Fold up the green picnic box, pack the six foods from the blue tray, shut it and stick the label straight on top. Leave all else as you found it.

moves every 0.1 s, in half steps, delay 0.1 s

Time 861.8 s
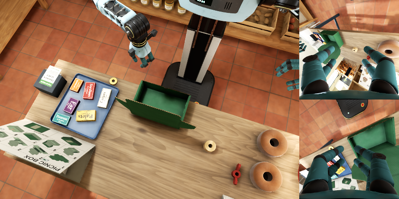C570 R483705372500600500571500429023t518480631i519520631m481519631r481480631e439667432 L632706347434574486569551448067t519542631i519458631m481458631r481542631e660691427

hold
hold
B503494500
B507483500
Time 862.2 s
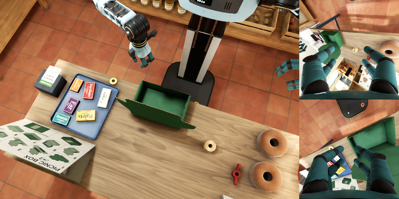C570 R483705372500600500571500429023t518480631i519520631m481519631r481480631e439667432 L632706348434574486568551448067t519542631i519458631m481458631r481542631e660691427

B512471500
B517461500
B522452500
B525445500
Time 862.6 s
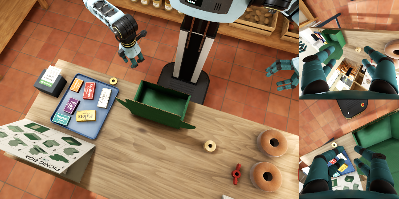C570 R469704371500600500571500429023t518480631i519520631m481519631r481480631e427666432 L619706347434574486568551448067t519542631i519458631m481458631r481542631e649691426

B526440500
B526439500
B526441499
B524445499
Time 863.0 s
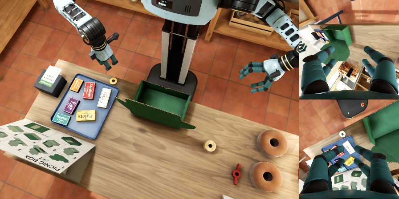C570 R441705369500600500571500429023t518480631i519520631m481519631r481480631e401667430 L591706345434574486568551448067t519542631i519458631m481458631r481542631e622691424

B521451500
B518459500
B513470500
B508482500
